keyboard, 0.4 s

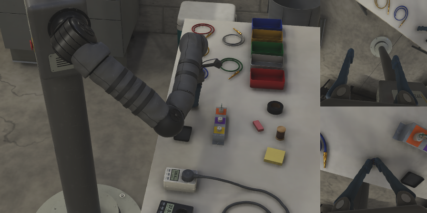R 103 1234 1504, 1 100 0, 38 -1 -92, 10. L -113 904 1826, 0 100 0, 22 0 -98, 124. Camera 1250, -1 64 77, 100 1 0

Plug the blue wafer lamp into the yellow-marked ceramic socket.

R> a11 w9 e16
